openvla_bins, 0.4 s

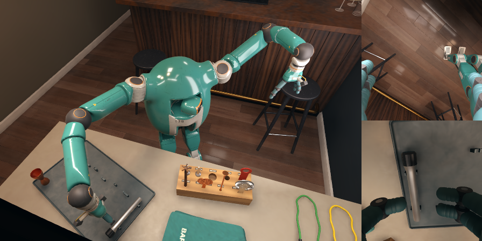R -305 382 875, 7 60 80, -79 -46 41, 36, tips 0 -27 129, 12 26 130, -12 26 130. L 525 -140 1092, 1 65 76, -95 24 -20, 126, tips 0 75 145, 12 -74 147, -12 -74 147. Base. Camera 1048, -1 -65 -76

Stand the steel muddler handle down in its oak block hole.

127 146 116 128 128 128 72 128 128 128 128 128 128 128 128 128 128 128 128 128 128 128 255 128 128 128 128 128 128 128 128 128 128 128 128
